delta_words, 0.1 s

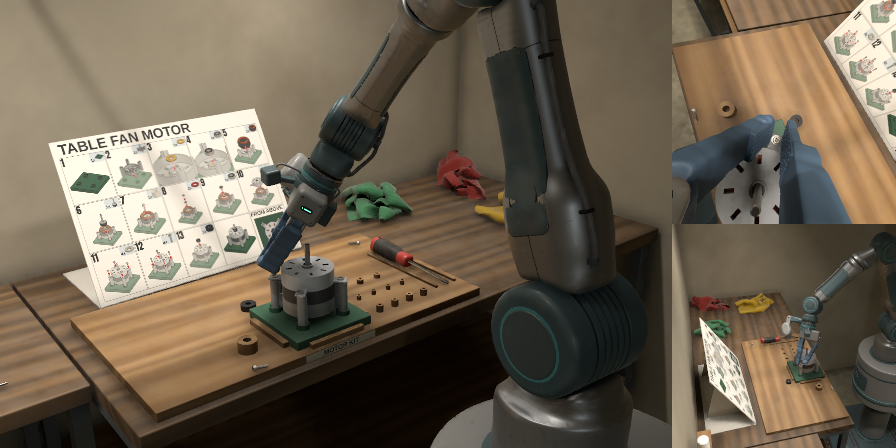R -116 464 1087, -53 85 2, 2 -1 100, 14. Base. Camera 579, -1 35 94, 100 2 0

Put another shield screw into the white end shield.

R right 1 up 18 near 7 tipaway 1 ccw 7 tipright 1 open 12 B500500500
